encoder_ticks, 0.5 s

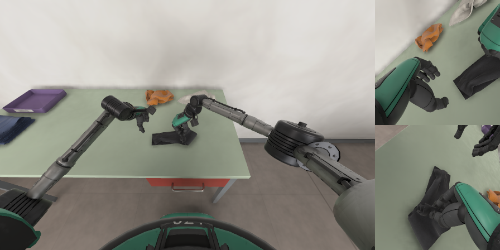R joints 63 14 -75 62 83 -61 -46, 513 29 857, -2 -13 -99, 7 99 -14, 0, tips 18 37 125, 21 54 127, 2 49 126, -13 47 121, -28 49 110. L joints 23 38 -26 113 25 -80 35, 500 206 938, -1 0 -100, -100 0 1, 52, tips 15 -13 124, 21 -80 125, 4 -81 125, -13 -81 121, -28 -83 110. Torso joints 333. Base. Head 0 46. Camera 100 0 1388, 66 0 -75, 0 -100 0
2765,2208,1197,2754,2987,1349,1521,0,18,37,125,21,54,127,2,49,126,-13,47,121,-28,49,110,2310,2481,1749,3331,2327,1139,2441,52,15,-13,124,21,-80,125,4,-81,125,-13,-81,121,-28,-83,110,333,0,0,2048,2047,2569

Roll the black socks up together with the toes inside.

2764,2190,1198,2724,2997,1343,1481,0,22,81,99,18,24,112,6,37,118,-13,47,121,-28,49,110,2310,2482,1750,3331,2327,1139,2441,52,15,-12,124,21,-80,125,4,-81,125,-13,-81,122,-28,-83,110,333,0,0,2048,2048,2569
